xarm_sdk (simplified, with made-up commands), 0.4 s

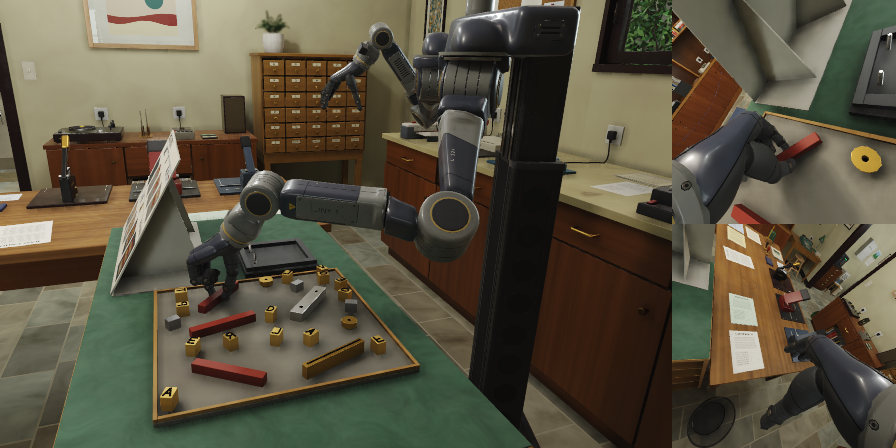R 340 -400 312, 0 0 -100, 97 -26 0, 96, tips 15 -12 123, 21 106 124, 4 106 125, -13 107 122, -28 104 102. L 547 336 25, 0 0 -100, -95 31 0, 5, tips 15 -32 125, 16 -59 126, 6 -44 74, -10 -40 66, -21 -39 60. Base. Camera 297 1156 446, 3 -95 -32, -100 -4 2
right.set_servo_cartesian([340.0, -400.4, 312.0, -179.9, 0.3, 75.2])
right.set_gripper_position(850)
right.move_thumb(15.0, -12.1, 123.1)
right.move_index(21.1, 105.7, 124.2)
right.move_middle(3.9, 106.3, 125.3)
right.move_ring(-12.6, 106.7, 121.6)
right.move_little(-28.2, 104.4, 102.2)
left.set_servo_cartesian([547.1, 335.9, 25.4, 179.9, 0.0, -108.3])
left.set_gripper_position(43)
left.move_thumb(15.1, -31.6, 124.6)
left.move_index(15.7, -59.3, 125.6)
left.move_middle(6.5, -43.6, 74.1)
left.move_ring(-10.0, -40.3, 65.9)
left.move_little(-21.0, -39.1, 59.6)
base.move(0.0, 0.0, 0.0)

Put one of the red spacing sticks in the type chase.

right.set_servo_cartesian([339.9, -400.3, 312.1, -179.9, 0.3, 75.2])
right.move_thumb(14.9, -12.0, 123.1)
left.set_servo_cartesian([546.9, 335.4, 36.6, 179.8, 0.0, -108.3])
left.set_gripper_position(0)
left.move_thumb(16.1, -46.6, 119.6)
left.move_index(17.8, -44.6, 120.4)
left.move_middle(6.5, -43.7, 68.9)
left.move_ring(-9.9, -40.2, 60.6)
left.move_little(-20.2, -39.2, 55.3)
base.move(-0.1, 0.1, 0.0)
